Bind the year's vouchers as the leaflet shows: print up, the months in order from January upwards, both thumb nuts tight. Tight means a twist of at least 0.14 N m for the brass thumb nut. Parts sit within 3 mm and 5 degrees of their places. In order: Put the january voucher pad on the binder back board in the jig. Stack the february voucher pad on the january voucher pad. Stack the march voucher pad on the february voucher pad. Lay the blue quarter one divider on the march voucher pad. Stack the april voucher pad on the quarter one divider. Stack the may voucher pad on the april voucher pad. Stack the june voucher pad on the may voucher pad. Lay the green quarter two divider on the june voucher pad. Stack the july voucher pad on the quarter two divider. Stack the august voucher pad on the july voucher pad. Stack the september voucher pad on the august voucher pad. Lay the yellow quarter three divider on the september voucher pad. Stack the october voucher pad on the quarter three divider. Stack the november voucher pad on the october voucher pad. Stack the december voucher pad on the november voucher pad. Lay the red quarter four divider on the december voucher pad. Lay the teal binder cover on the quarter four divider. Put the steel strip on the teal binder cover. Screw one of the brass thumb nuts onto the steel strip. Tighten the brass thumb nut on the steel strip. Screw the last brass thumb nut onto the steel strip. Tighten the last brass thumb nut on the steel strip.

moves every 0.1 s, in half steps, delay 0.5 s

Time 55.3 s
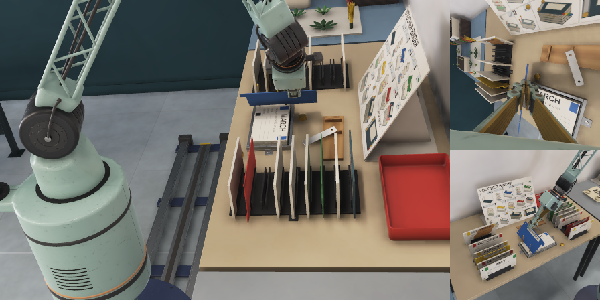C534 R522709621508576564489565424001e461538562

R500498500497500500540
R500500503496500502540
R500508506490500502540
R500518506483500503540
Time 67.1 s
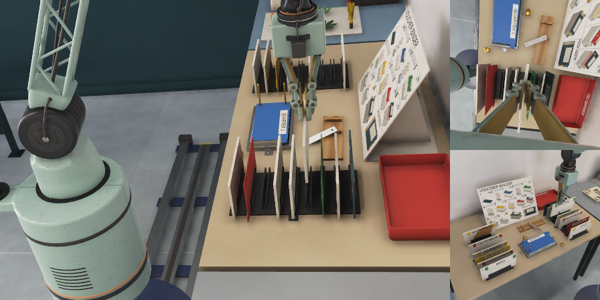C534 R524684558501600499599499486005e435524555

R495508589517574519500
R495508589520574516500
R497510591522574515500
R498508589524574512500
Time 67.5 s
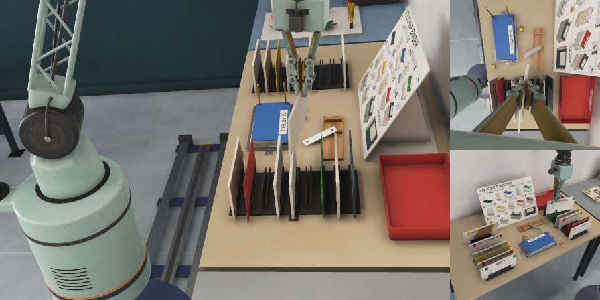C534 R524677570494600502593506463005e432523559

R498508589526574508500
R496508588527574506500
R496510588527572504500
R498526575530560501500
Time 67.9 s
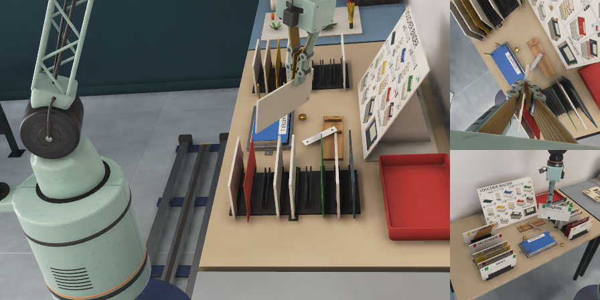C534 R523678588486598516561522424005e439526562

R497546561530546498500
R501576537530528498500
R502596521531512499500
R503594511527504498500
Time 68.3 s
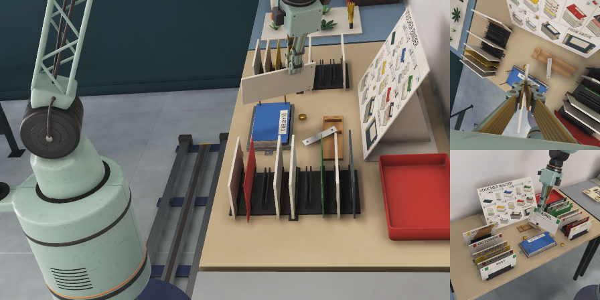C534 R522680606494593537514537408005e439526563

R502578507520502497500
R499556507510502498500
R500546508
R500528508
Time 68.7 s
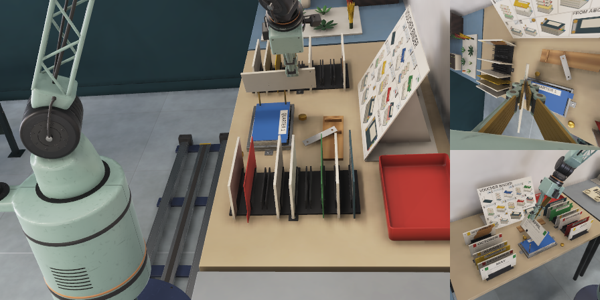C534 R522691618507584554489554417005e440527563

R500512503
hold
hold
R500500500500500500540
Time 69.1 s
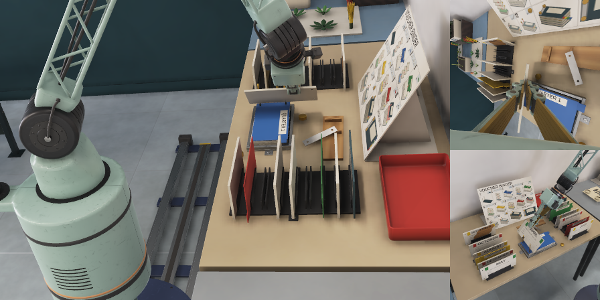C534 R522706620509576564489565424005e458536561

R500500500500500500540
R500500500500500500540
R500502503496500502540
R500510506490500502540
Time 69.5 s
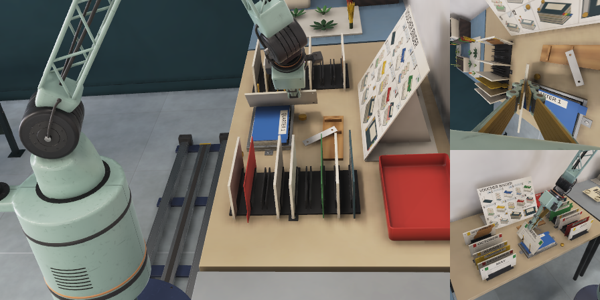C534 R522708620509577563489564424005e461538562

R500516508482500502540
R500528511475500503540
R502536516468500505540
R503544520465500505540
R503542523466500504539
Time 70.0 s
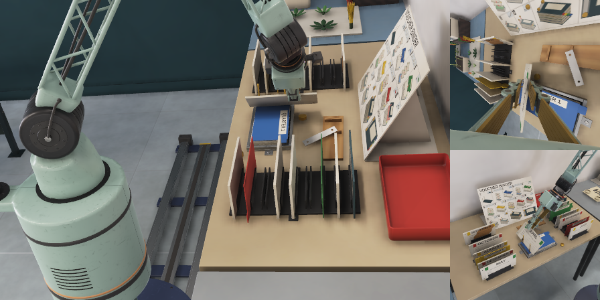C534 R522708620509577563489563423029e461538562

R503538520466500504500
R507528510468500502500
R509520503468498502500
R511516500470498502500
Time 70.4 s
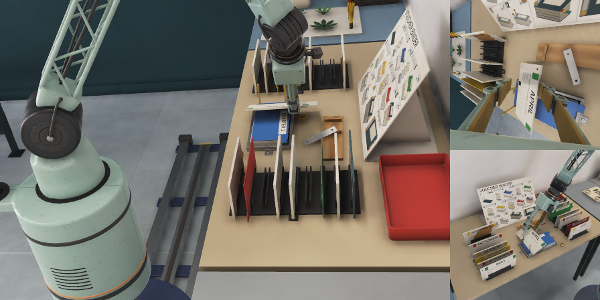C534 R522714623506586550488550415086e459538570

R516518498469498504500
R520520494466498504500
R520516494470498502500
R515508495480498500500
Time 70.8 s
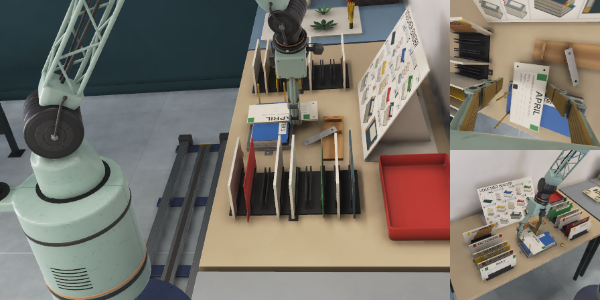C534 R523721626503596529487530405125e460541582

R507502496490500499500
hold
hold
R500500500
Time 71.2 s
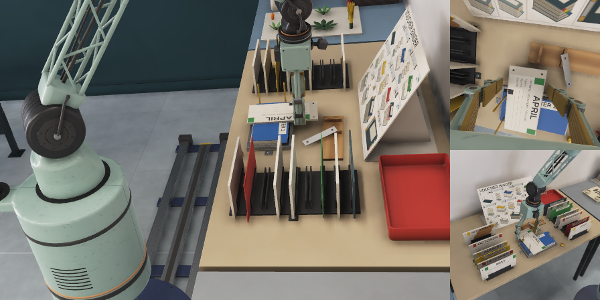C534 R526725626500600509488509401125e462545592

R500500500499500499467
hold
hold
hold
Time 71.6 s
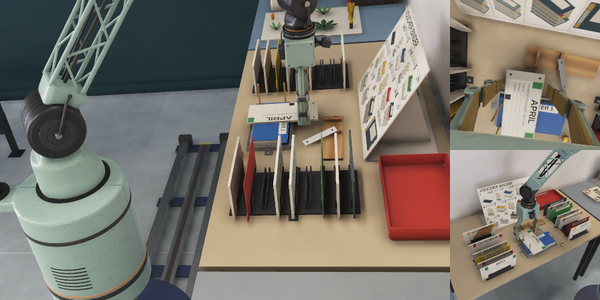C534 R529726625500600500488500401125e464547596

hold
hold
hold
R499482499501496501500
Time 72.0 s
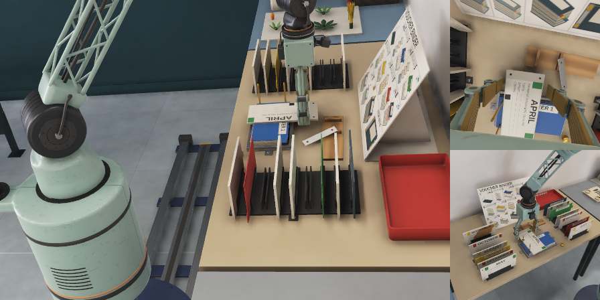C534 R528726625500600500488500401122e464547596

R500458494501492501500
R497424486500484500500
R494400480500472500500
R483408486499456501500
R473440496499442501500
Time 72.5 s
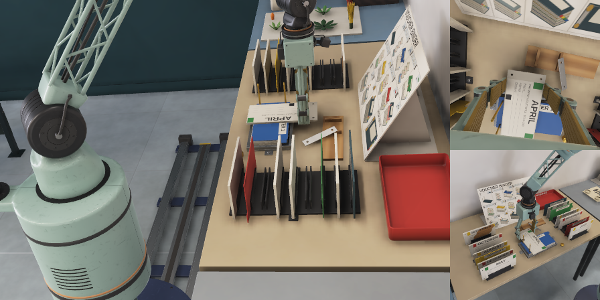C534 R529726625500600500488500401104e463547596

R462478508497430503500
R452492512497420503500
R448502517500416503500
R448504517500416503500
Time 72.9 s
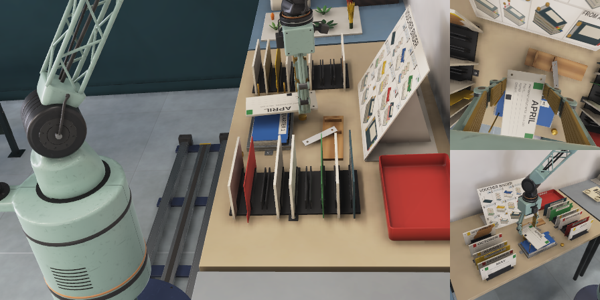C534 R528713623501600500501500400104e455539591

R449502515500416503500
R449500515500418503500
R456502511500430503500
R465502511500446503500
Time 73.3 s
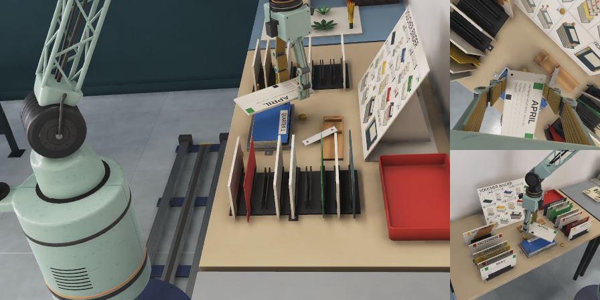C534 R521704623501600500548499412104e446534589

R478500509500464503500
R487498505500476503500
R493500502500488503500
hold
